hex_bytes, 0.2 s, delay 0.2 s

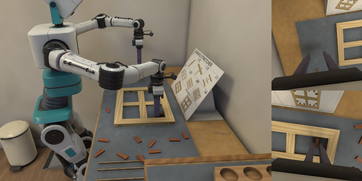R 93 582 899, 0 100 0, 2 0 -100, 19. L 12 461 1358, 0 100 0, 4 0 -100, 58. Base. Camera 613, -1 45 89, 100 3 0

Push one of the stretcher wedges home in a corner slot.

8298087FF800800800DC48008008008008008008BC800800800
